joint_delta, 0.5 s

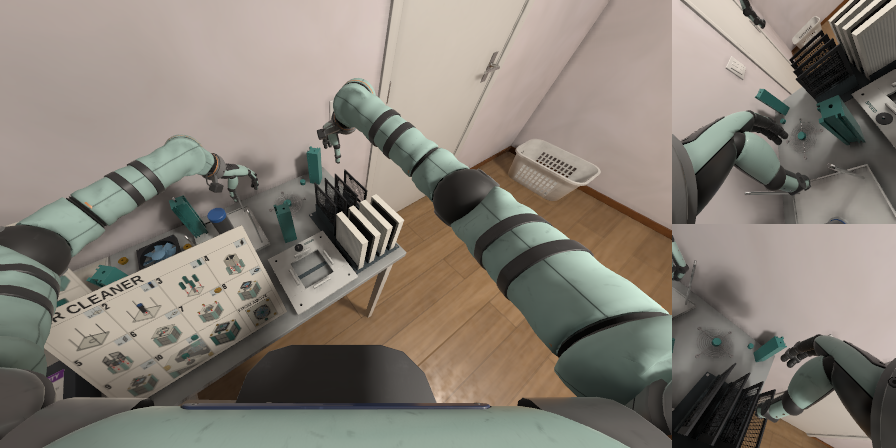R joints 75 10 -39 47 64 -78 39, 647 12 304, 0 -1 -100, 92 40 0, 64, tips 13 1 104, 18 77 106, 4 78 105. L joints 51 55 -49 80 92 -62 9, 570 269 219, -2 4 -100, -81 58 4, 56, tips 13 -5 105, 18 -74 105, 4 -74 105. Torso joints 387. Base. Head 0 52. Camera 78 2 707, 61 0 -79, 0 -100 0

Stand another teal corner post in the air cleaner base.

R500500500501500500500501t500500500i500500500m500500500 L528419513440623440280500t500500500i500500500m500500500 B500500500 E500499
